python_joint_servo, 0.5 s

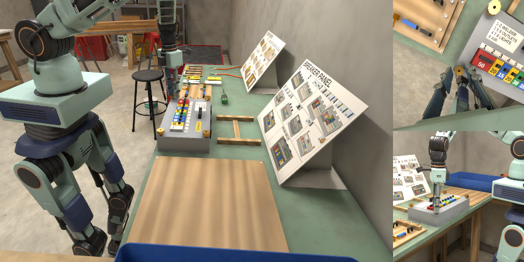R joints 1 58 71 121 -72 58 -121, 283 337 92, 4 3 -100, 78 -63 1, 34. Torso joints 452. Base. Camera 580 -583 486, -17 83 -53, 98 21 1
arm.servo_j([0.014, 1.015, 1.233, 2.115, -1.260, 1.015, -2.104])
arm.gripper.move(0.034)
torso.move(0.452)
base.move(0.000, 0.000, 0.000)

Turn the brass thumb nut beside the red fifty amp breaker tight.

arm.servo_j([0.053, 1.087, 1.281, 2.113, -1.298, 1.060, -2.640])
arm.gripper.move(0.014)
